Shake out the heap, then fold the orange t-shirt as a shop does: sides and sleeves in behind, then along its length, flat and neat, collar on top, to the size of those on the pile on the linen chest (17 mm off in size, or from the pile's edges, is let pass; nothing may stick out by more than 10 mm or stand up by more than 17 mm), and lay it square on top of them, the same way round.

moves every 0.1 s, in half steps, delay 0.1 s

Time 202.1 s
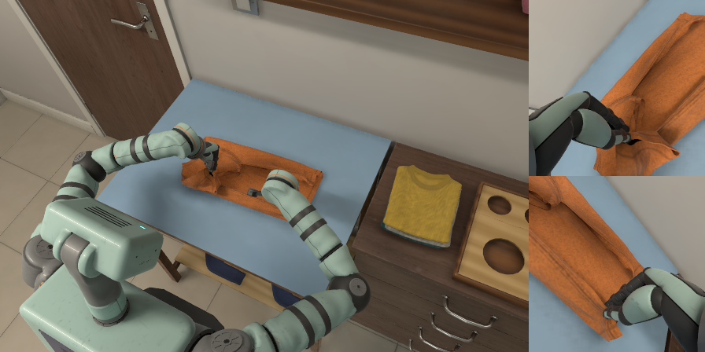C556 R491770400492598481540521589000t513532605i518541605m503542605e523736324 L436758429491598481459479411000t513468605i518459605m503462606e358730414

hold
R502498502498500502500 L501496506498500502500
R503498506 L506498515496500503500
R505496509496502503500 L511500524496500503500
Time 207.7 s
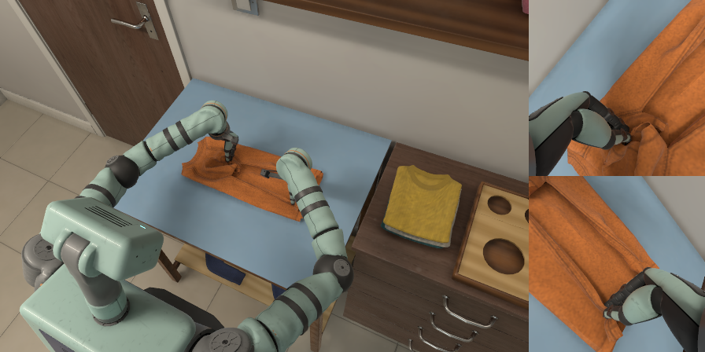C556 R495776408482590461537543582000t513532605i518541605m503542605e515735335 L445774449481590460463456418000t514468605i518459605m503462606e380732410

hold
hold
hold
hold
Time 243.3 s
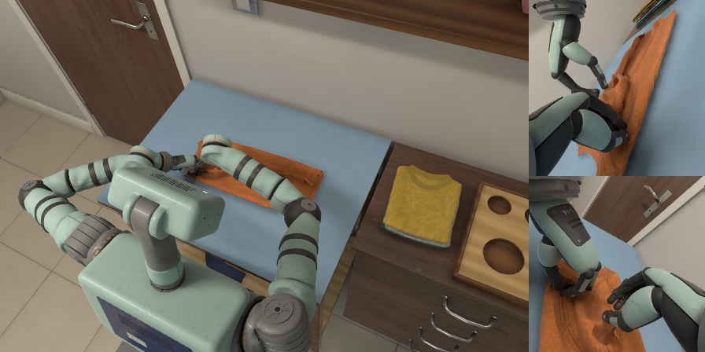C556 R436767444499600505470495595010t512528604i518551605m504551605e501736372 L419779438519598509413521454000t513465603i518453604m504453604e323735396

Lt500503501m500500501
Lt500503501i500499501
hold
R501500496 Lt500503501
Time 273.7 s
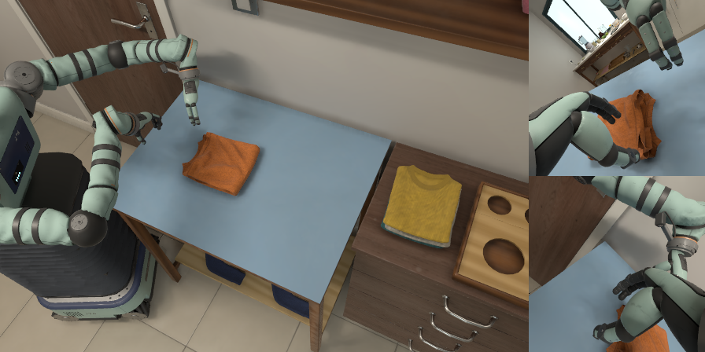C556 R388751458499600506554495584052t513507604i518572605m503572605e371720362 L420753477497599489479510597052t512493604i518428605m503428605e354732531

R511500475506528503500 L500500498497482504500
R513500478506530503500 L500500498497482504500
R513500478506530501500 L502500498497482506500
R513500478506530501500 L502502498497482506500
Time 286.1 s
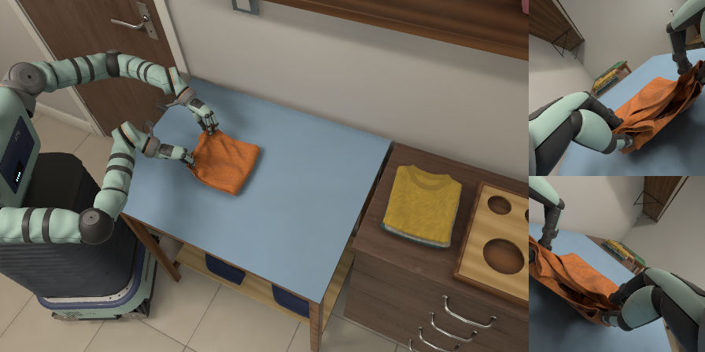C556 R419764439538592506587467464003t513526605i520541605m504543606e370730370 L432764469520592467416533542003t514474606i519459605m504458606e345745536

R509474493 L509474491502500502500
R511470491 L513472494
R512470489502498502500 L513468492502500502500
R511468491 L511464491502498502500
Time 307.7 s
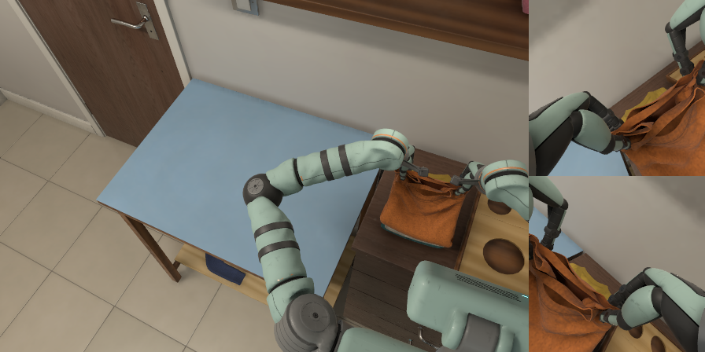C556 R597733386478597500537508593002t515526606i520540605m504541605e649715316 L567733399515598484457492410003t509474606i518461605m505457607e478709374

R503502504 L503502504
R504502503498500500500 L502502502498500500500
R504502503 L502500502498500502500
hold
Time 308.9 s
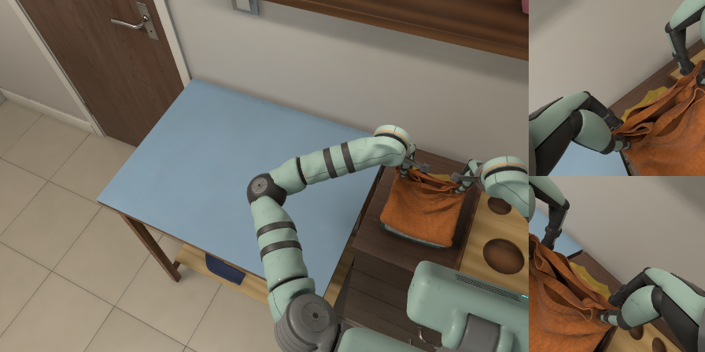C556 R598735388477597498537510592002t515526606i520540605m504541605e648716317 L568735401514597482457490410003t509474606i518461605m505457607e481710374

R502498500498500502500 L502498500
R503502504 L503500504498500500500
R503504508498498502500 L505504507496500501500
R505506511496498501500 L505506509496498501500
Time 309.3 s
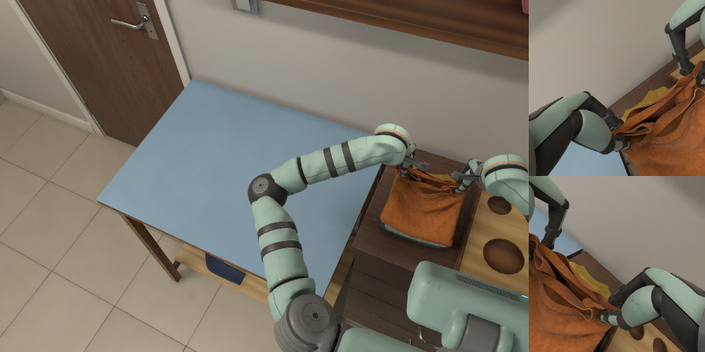C556 R598735389477597497537512592002t515526606i520540605m504541605e648716317 L568735402514597481457488410003t509474606i518461605m505457607e481710374

R507508511496500501500 L507508511496498501500
R509510511496500503500 L506510513496500503500
R508512513496500503500 L506512513496500503500
R508512515496500501500 L508512513496500501500
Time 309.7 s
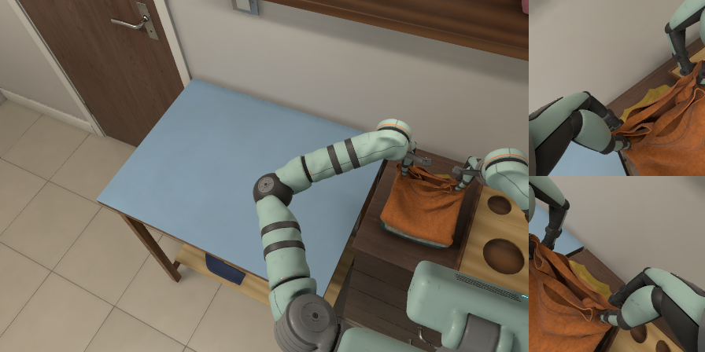C556 R600738392475596493536516592002t515526606i520539605m504541605e646718318 L570738405512597477458484411002t509474606i518461604m505457607e484711375

R506512515494500501500 L508512515496498501500
R506512513494500503500 L506514515496498503500
R506514513496500503500 L506514513496500503500
R508514513496500501500 L507514511494500501500
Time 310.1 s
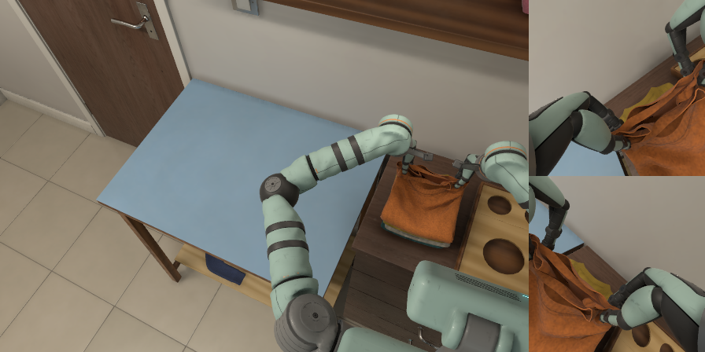C556 R601742396473596488535521591002t515526606i520539605m504541605e644719320 L571742409510596473459480411002t509474606i518461604m505457607e488713376

R508514513494498501500 L507514511494498501500
R506514513494498503500 L507514511496498503500
R507514511496500503500 L505514511496500503500
R507514511496500501500 L505514511496500503500
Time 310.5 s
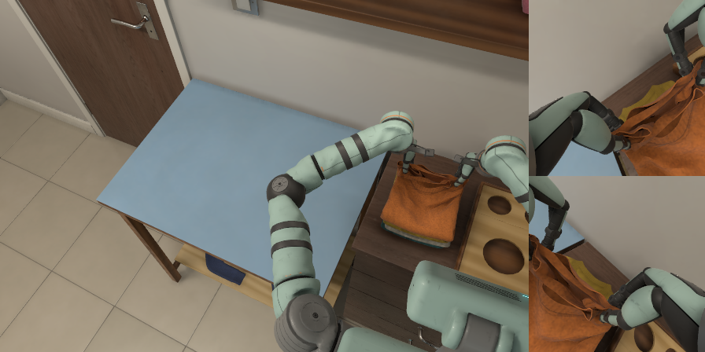C556 R603746400471594484534526590002t515526606i520539605m504541605e641720321 L573746412509595469460475412002t509474606i518461604m505457607e491714376

R505516511494500501500 L507516511494500503500
R505516509494500503500 L505516511494500503500
R505516509494500503500 L505516509494500503500
R507518509494500501500 L505516509496498501500
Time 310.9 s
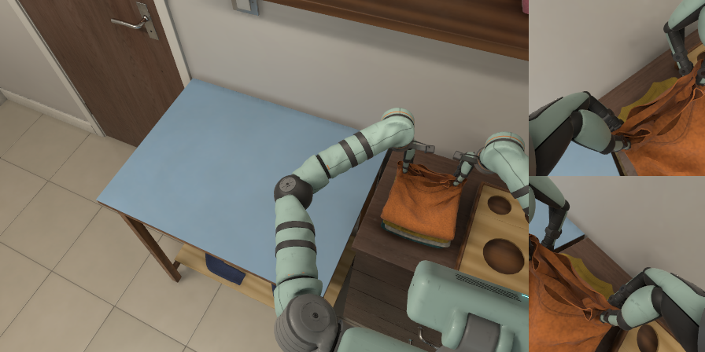C556 R604750402469593479533531589002t514525606i520539605m504541605e637720323 L574750415506593464460469414002t509474606i518461604m505457607e496716376

R505518509494500501500 L507516509496498501500
R505518509494500503500 L505518509494500503500
R505516507496498503500 L505518507494500503500
R505516505496498501500 L503516506496500503500
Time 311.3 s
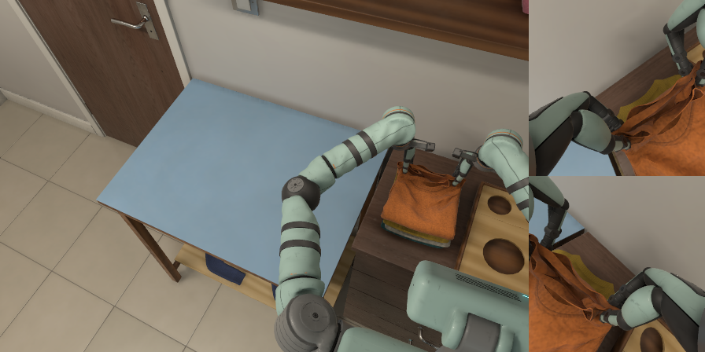C556 R605755405468591474533537587002t514525606i520539605m504541605e633720325 L575754417505591459461464415002t509474606i518461604m505457607e500718376

R503514504496500501500 L503514504496500503500
R502512502496500501500 L502512502
R502508500 L502508502498498502500
R500506498498500500500 L502506500
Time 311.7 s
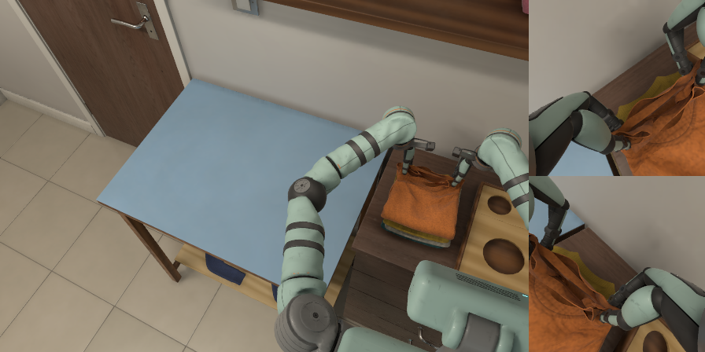C556 R606758407467590470531540586002t514525606i520539605m504541605e628720326 L575758419503590456462461416002t509475606i518461604m505457607e503719376

hold
R501498496 L500498498500500500500
hold
hold
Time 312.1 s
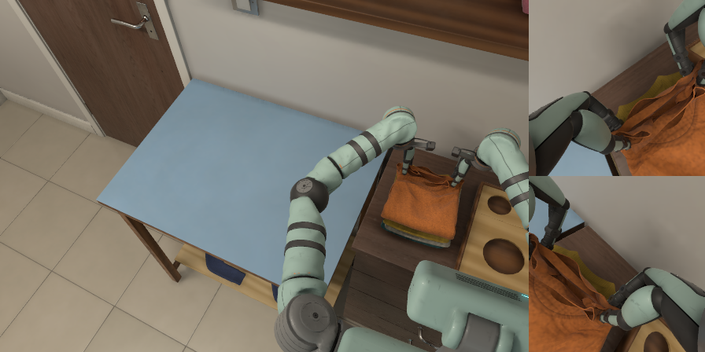C556 R606759407467589470532541586002t514525606i520539605m504541605e627720327 L576759419503589455463460416002t509475606i518461604m505458607e505719376

R501496494500500502500
hold
hold
hold
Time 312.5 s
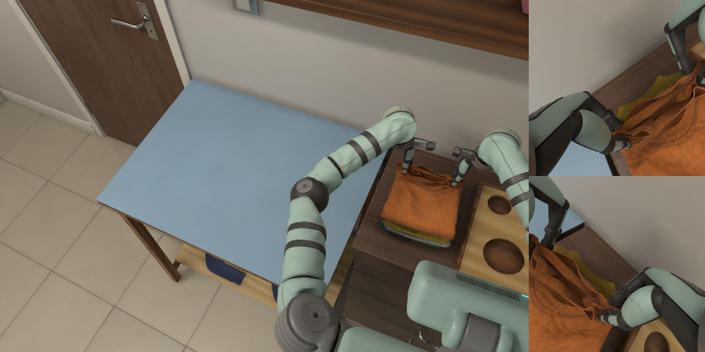C556 R606759407466589470531541586002t514525606i520539605m504541605e627720327 L576759419503589455463460416002t509475606i518461604m505458607e505719376

hold
hold
R501502496t500521493i497490496m499497498 L501502496t506478493i498509496m499507496
R501506496502500498500t499512496i498500499m499504499 L500506498t505488496i499498500m499499497
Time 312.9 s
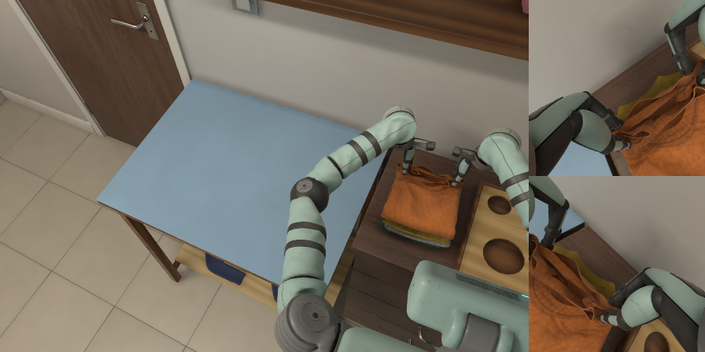C556 R606759407466589470531541586002t514525606i518540605m504541605e626720327 L576759419503589455463460416002t509475606i519461604m504458607e505720376

R501506494t499501498i500512501m499513500 L500506498502502498500t504499498i500487501m499488500
R501504494t500497499i501515500m500513500 L500504498t504503499i499484501m500487500
R501502496502500500500t499494499i501515499m500512500 L498504498t503505500i499483500m500489499
R501500496t499495500i500509499m500506500 L500502498t502505500i499489499m500495499
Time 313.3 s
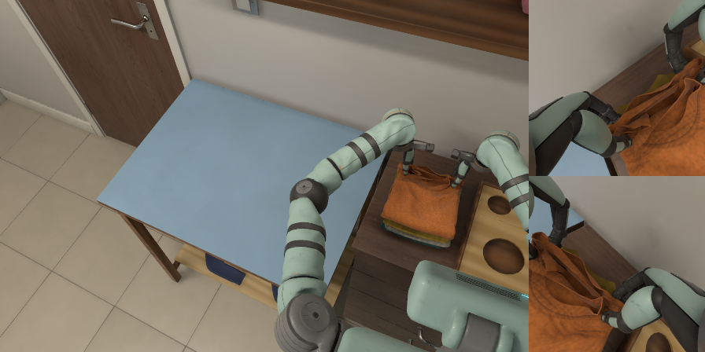C556 R606761407467590471532540586014t513525604i518552605m503553605e627721327 L576761420503590456462461416014t512475604i518449605m504446606e505721376

R501500496502500498500t500498500i500503500m500502500 L500500498502500498500t501504500i499496500
R501500496 L501500496i500501500
R501498496502500500500t500502500i500502500m500501500 L500498498502500500500
R501498496504500501500t500506499i500499500m500499500 L500498500502500500500t499501500
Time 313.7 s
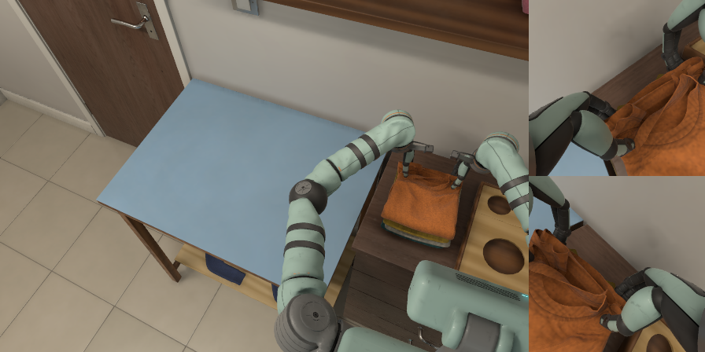C556 R606762408467590472532539586022t513522604i518557605m503557605e628722326 L576762420504590457462462416023t514479604i517443605m504443605e504721376

R502498498504500499500t501510498i500496499m500498499 L502498500504500499500t499500500
R506498503504500499500t501512497i500493499m500496499 L503498504506500497500i500501500m500501500
R505496507506500497500 L505496509508500497500t500495499i500504499m500502499
R505496509511502495500t500504499i500498500 L505498511508500497500t500490498i500506498m500503499
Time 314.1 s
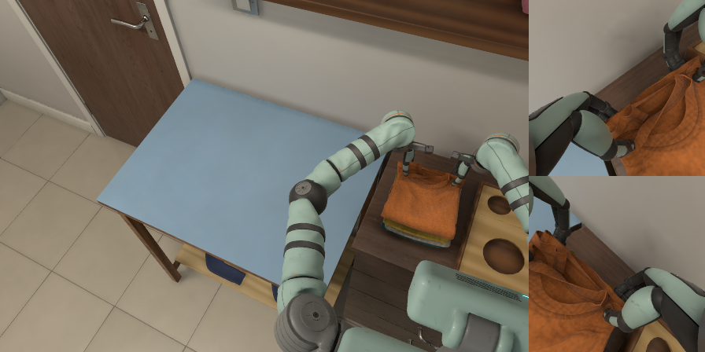C556 R607762409468591475532536588009t514532602i518553604m503554604e628722326 L577762421505592460461465415023t513480604i518444605m504444605e504722376

R507496511513502496500t500499500i500501500 L506498513511502495500t500490498i500506498m500503499
R510498513513500496500t499498501 L508496515513502494500
R510498517515500496500t499497502i500502501m500500501 L511496520515500494500t500498500i500501500
R510496519515500494500t499497501i500502501m500501501 L511496522515500492500t500501501i500499501
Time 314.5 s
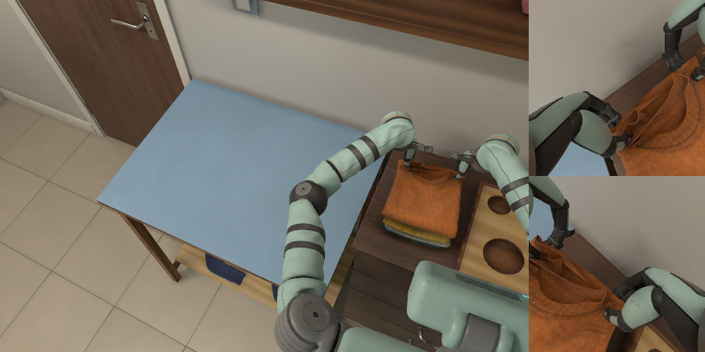C556 R609762414472595485534525591010t513531603i518554604m503553604e629723326 L579762426509595469459475412009t513470603i518450603m504447604e505723376

R510494517515500494500t500498501 L510494519515500492500t500503501i500498501
R508492515517500494500m500499500 L508492515515500494500m500500501
R507488511515500496500 L507486511513500494500m500501501
R505482507510500497500t500494500i500501500m500502500 L505482509511500495500t500502501
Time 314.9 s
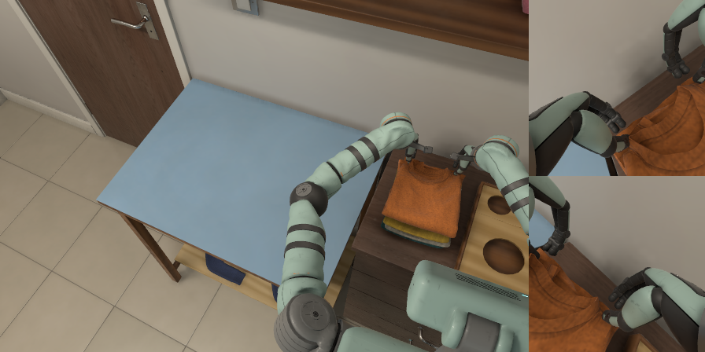C556 R611761419476597495535513593013t513528604i518555605m503553605e629723326 L581761431514597479458487410013t513473604i518448604m504447605e504724376

R503474504508500497500 L503476506508498497500t499505501i500495501m500497500
R504470503508500497500 L503470504509498495500
R504468501508500497500 L502466502509500495500t500503500
R502466498508500497500 L500466500508502497500i500499500
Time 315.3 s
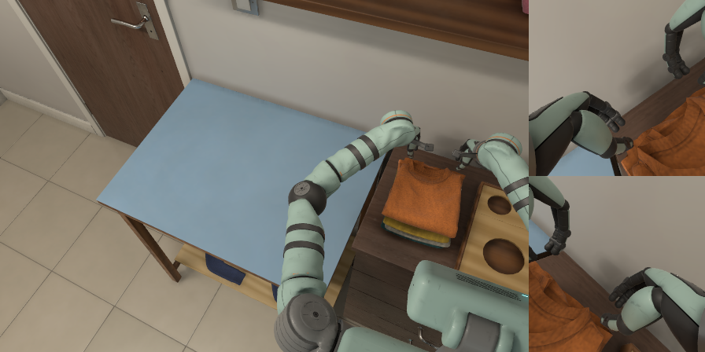C556 R612756421478598501535507594020t513523604i518556605m503556605e631721325 L582756433517598486458494409020t513477604i518444605m504444605e503722376

R501468496508500497500 L498470498506500497500
R501470494506502499500 L496472497504500499500
R503472492504502499500 L496472497504500499500
R503472490504500499500 L494470497504502499500
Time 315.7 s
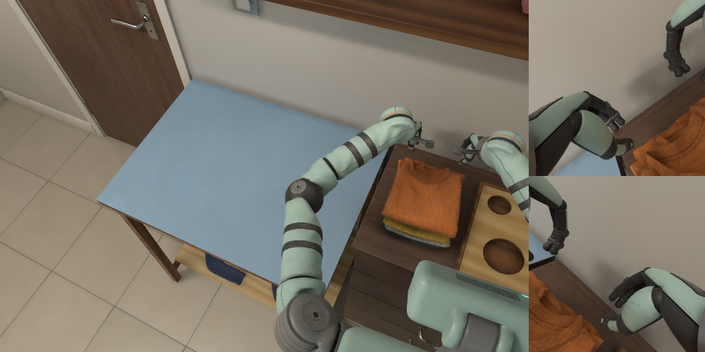C556 R612750421480598506536502593020t513523604i518556605m503556605e633720325 L581751433518598489458498409021t513477604i518444605m504444605e502720376

R504472488504500499500 L492470497504502499500
R504472488504502499500 L492472497504500497500
R504472488504502499500 L493474495504500497500
R506474487504500499500 L491474495504502499500
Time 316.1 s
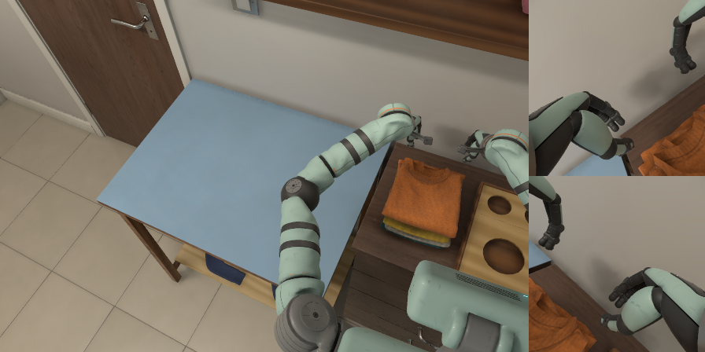C556 R613745419481598509536498593020t513523604i518556605m503556605e636719324 L580745433520598493457502410021t513478604i518444605m504444605e499718376

R506476487 L491476495
R504480486502500498500 L493480493502500498500
R504484488 L493482493502500498500
R503488490502500500500 L493486495
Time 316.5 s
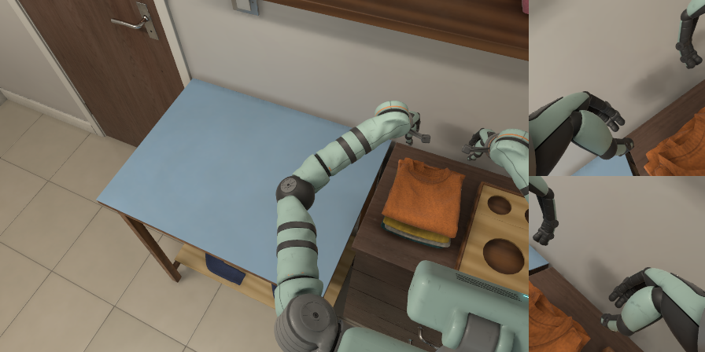C556 R614741417482598511536496593020t513523604i518556605m503556605e639718322 L578740433521598495457505410021t513478604i518444605m504444605e496717376

L497492496502500500500
R499496496
hold
R501496496
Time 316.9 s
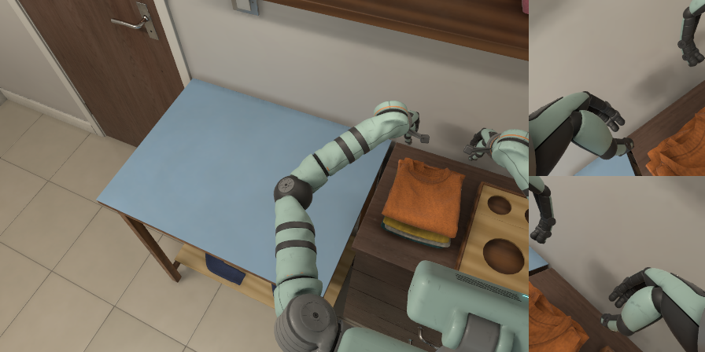C556 R614740417482598512536495593020t513523604i518556605m503556605e640718322 L577740433521598496457505410021t513478604i518444605m504444605e495717376

R501496496
hold
hold
R501496494
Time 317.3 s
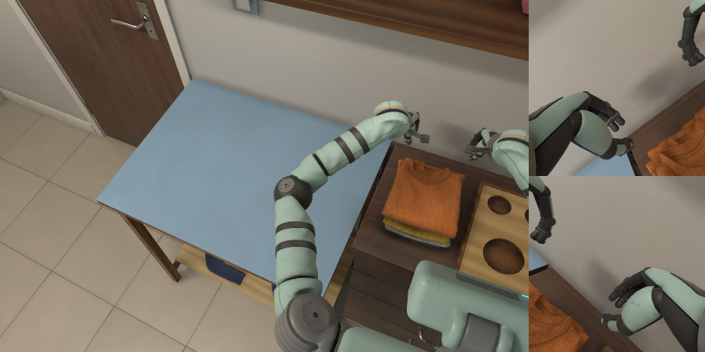C556 R614740416482598512536495593020t513523604i518556605m503556605e640718322 L577740433521598496457505410021t513478604i518444605m504444605e495717376

hold
hold
hold
R499496492502496498500t500494500i500505500m500506500 L495496493502504500500t500505500i500495500m500494500
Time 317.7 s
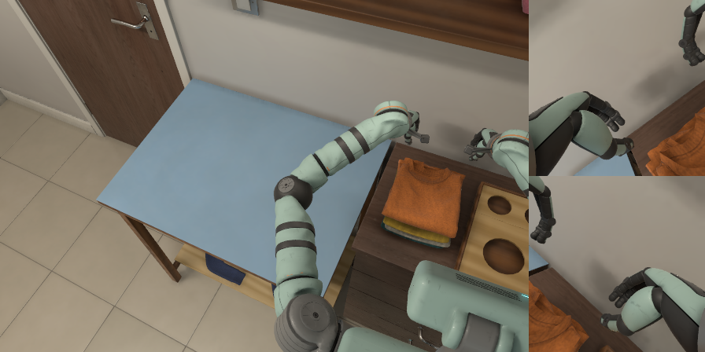C556 R614740416482598512536495593020t513523604i518556605m503556605e640718322 L577740433521598496457505410021t513478604i518444605m504444605e495717376

R500496486502492498500 L491496491502510498500
R501498480502488498500 L488496486504514499500m500496500
R501498478504484497500 L486496484506516499500t500502500i500498500
R499496474506480497500 L485496480506520499500
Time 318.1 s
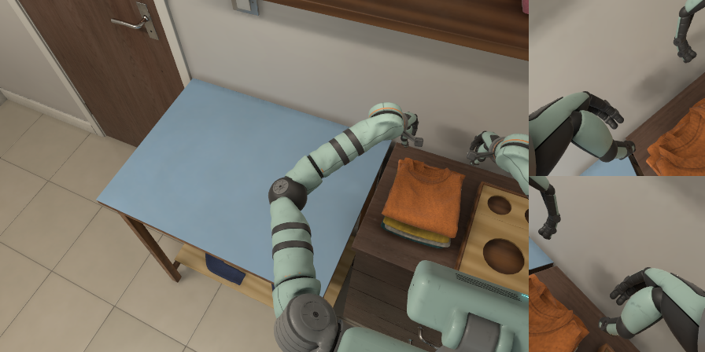C556 R614740414483598513529493595031t513517604i518561605m503561605e643720320 L575740431521598496450508414030t513482604i518439605m504439605e492717376

R500498470506476497500 L481496477506522499500
R500498468507474495500 L479498475506526499500
R499498466507474495500 L479498475506528499500
R497498465504472497500 L479498475508528499500
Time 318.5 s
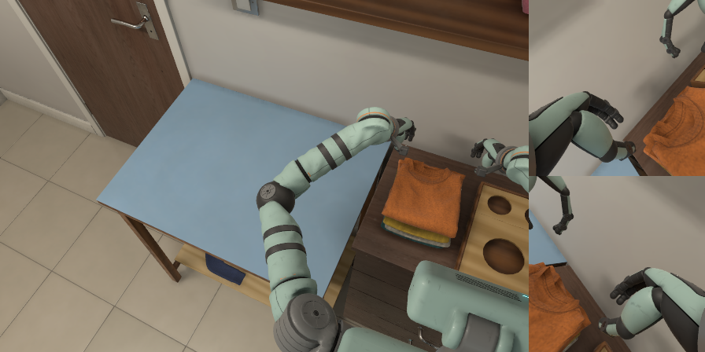C556 R614740407484598515509486599032t513517604i518561605m503562605e652724314 L571740426522598498433513427031t513482604i518439605m504439605e483720375

R497500465505472495500 L479500473508528499500
R496500467507472495500 L479500473508528499500
R494500467507472495500 L481500473506528497500
R492500469507472495500 L481498473506528497500
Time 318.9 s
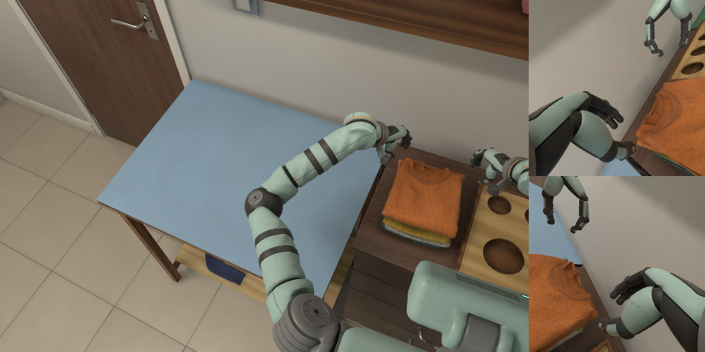C556 R613740401484597516489482598032t513517604i518561605m503562605e656727310 L567740421522597500421518442031t513482604i518439605m504439605e478722373

R492502469506472497500 L481500473508528499500
R492500469508472499500 L481502473506528497500
R492500471508472501500 L483502474503528494500
R492504471508472503500 L483502474503528492500
